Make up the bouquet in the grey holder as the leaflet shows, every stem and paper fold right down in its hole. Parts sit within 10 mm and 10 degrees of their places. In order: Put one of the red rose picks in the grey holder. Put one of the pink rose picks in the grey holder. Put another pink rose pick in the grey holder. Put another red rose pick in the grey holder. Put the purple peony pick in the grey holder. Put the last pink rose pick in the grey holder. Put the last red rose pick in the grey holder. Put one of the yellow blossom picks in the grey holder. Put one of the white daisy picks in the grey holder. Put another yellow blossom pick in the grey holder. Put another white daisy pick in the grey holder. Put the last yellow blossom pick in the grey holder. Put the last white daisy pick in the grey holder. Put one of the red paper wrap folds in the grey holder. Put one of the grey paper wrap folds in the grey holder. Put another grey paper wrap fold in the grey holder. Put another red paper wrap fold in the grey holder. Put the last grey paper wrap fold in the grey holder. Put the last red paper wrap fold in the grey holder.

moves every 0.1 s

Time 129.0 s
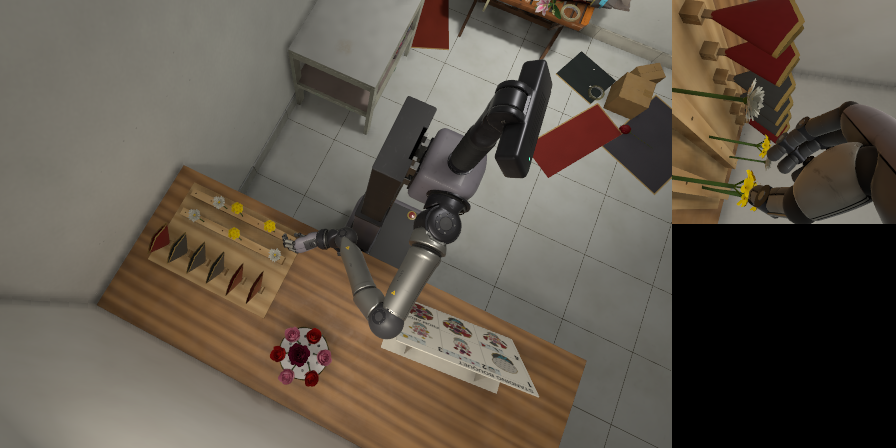C576 R465814316441564549424476440022t512522605i518556605m503556605r489557603e532754252

R481525520521487505500
R481535514520488506500
R480543509519489506500
R479542508515492505500
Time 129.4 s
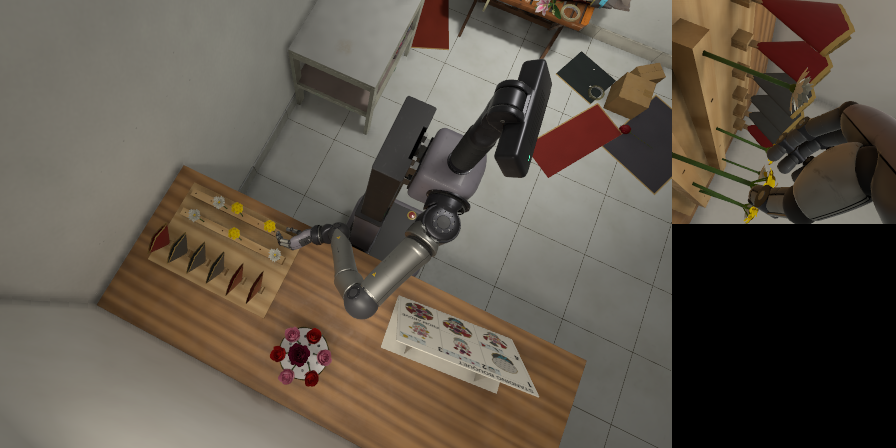C576 R458824321430548553434487426022t512522605i518556605m503556605r489557603e517754264

R477536511512494503500
R476525515
R476516517
R480509516
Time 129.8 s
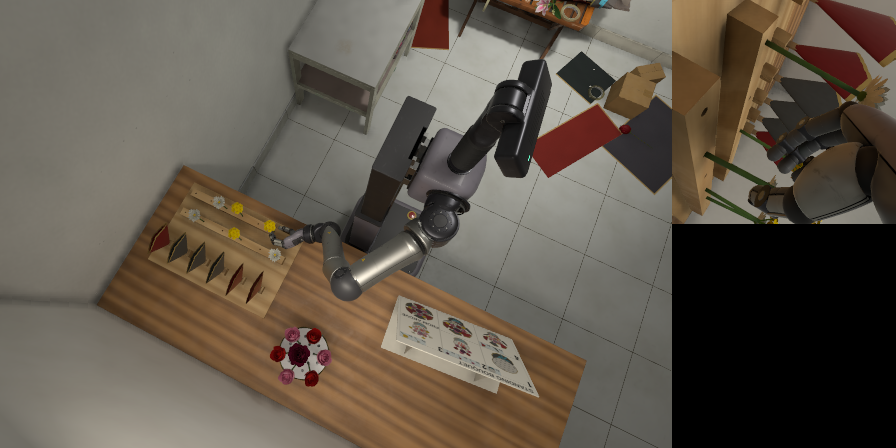C576 R450834325426541554439493421022t512522605i518556605m503556605r489557603e509759275

R484505513
hold
R496501504
hold
